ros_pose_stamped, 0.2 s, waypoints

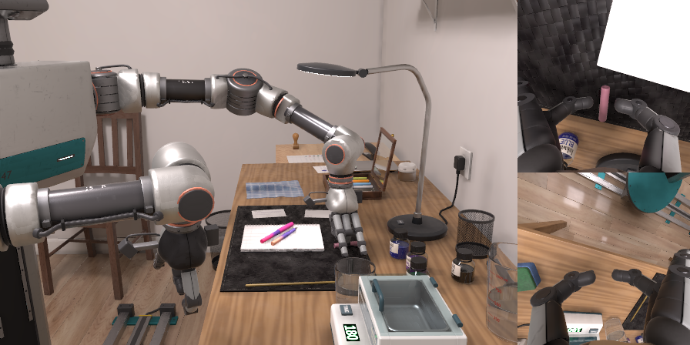R 582 -112 871, -13 11 -98, -76 63 17, 21, tips 0 -20 129, 23 100 131, 0 19 131, -23 100 131. L 668 428 771, 3 -4 -100, -60 80 -5, 28, tips 0 24 129, 23 -103 129, 0 -22 131, -23 -103 129. Base. Camera 1048 -703 1300, -46 85 -28, 88 47 -3
right_pose: {position: {x: 0.5817, y: -0.1123, z: 0.8712}, orientation: {x: 0.422, y: -0.902, z: -0.078, w: 0.037}}
right_gripper: {position: 0.0212}
right_thumb: {thumb_x: 0.0000, thumb_y: -0.0204, thumb_z: 0.1293}
right_index: {index_x: 0.0230, index_y: 0.1003, index_z: 0.1313}
right_middle: {middle_x: 0.0000, middle_y: 0.0186, middle_z: 0.1307}
right_ring: {ring_x: -0.0230, ring_y: 0.1003, ring_z: 0.1313}
left_pose: {position: {x: 0.6683, y: 0.4277, z: 0.7710}, orientation: {x: -0.315, y: 0.949, z: -0.024, w: 0.008}}
left_gripper: {position: 0.0283}
left_thumb: {thumb_x: 0.0000, thumb_y: 0.0241, thumb_z: 0.1286}
left_index: {index_x: 0.0230, index_y: -0.1027, index_z: 0.1292}
left_middle: {middle_x: 0.0000, middle_y: -0.0220, middle_z: 0.1308}
left_ring: {ring_x: -0.0230, ring_y: -0.1026, ring_z: 0.1292}
base: {forward: 0.0000, left: 0.0000, turn_left: 0.000}

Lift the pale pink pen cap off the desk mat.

right_pose: {position: {x: 0.5816, y: -0.1124, z: 0.8713}, orientation: {x: 0.422, y: -0.902, z: -0.078, w: 0.037}}
right_gripper: {position: 0.0203}
right_thumb: {thumb_x: 0.0000, thumb_y: -0.0203, thumb_z: 0.1294}
right_index: {index_x: 0.0230, index_y: 0.1028, index_z: 0.1290}
right_middle: {middle_x: 0.0000, middle_y: 0.0189, middle_z: 0.1308}
right_ring: {ring_x: -0.0230, ring_y: 0.1028, ring_z: 0.1290}
left_pose: {position: {x: 0.6681, y: 0.4273, z: 0.7539}, orientation: {x: -0.316, y: 0.948, z: -0.024, w: 0.010}}
left_gripper: {position: 0.0282}
left_thumb: {thumb_x: 0.0000, thumb_y: 0.0246, thumb_z: 0.1289}
left_index: {index_x: 0.0230, index_y: -0.1030, index_z: 0.1291}
left_middle: {middle_x: 0.0000, middle_y: -0.0228, middle_z: 0.1305}
left_ring: {ring_x: -0.0230, ring_y: -0.1030, ring_z: 0.1290}
base: {forward: -0.0003, left: 0.0001, turn_left: -0.001}
